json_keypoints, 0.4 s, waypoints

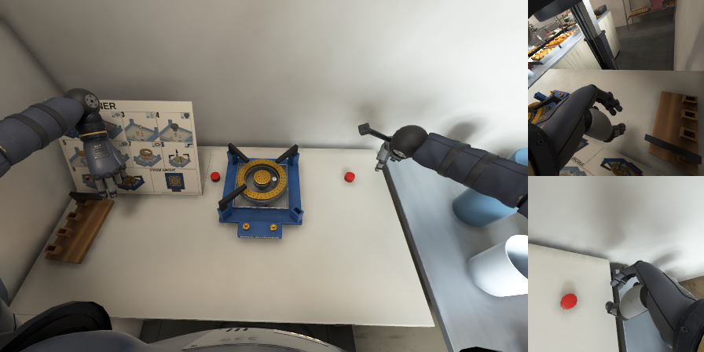R 623 -317 94, -1 0 -100, 90 -44 -1, 32, tips 15 23 124, 24 70 125, 7 71 126, -10 40 66, -22 39 60. L 417 469 138, -20 21 -96, 73 69 -1, 23, tips 15 -28 125, 24 -66 126, 6 -66 126, -10 -40 66, -22 -39 60. Base. Head 6 54. Camera 123 7 672, 58 6 -81, 10 -100 0
{"right": {"points": [623.4, -317.4, 213.9, 599.2, -305.8, 94.1, 646.0, -328.5, 93.8], "thumb": [14.6, 23.4, 124.4], "index": [23.8, 69.9, 125.3], "middle": [6.7, 70.8, 125.5], "ring": [-9.9, 40.0, 65.9], "little": [-21.5, 38.6, 60.0]}, "left": {"points": [441.2, 444.4, 252.6, 432.1, 483.9, 137.6, 401.1, 454.6, 137.9], "thumb": [14.7, -28.1, 124.6], "index": [24.0, -65.6, 125.6], "middle": [6.1, -65.8, 125.6], "ring": [-9.8, -40.1, 65.9], "little": [-21.5, -38.7, 59.8]}, "base": [0.0, 0.0, 0.000], "head": [0.099, 0.950]}

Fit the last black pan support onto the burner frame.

{"right": {"points": [623.3, -317.4, 213.9, 599.2, -305.8, 94.1, 645.9, -328.5, 93.8], "thumb": [14.8, 22.8, 124.1], "index": [23.8, 70.6, 125.3], "middle": [6.9, 71.1, 125.4], "ring": [-10.0, 40.0, 65.8], "little": [-21.1, 39.1, 59.6]}, "left": {"points": [423.7, 519.1, 243.1, 436.9, 560.0, 129.0, 394.8, 551.0, 129.0], "thumb": [14.8, -28.1, 124.6], "index": [24.5, -65.9, 125.7], "ring": [-9.9, -40.0, 65.8], "little": [-21.3, -38.7, 59.8]}, "head": [0.098, 0.950]}
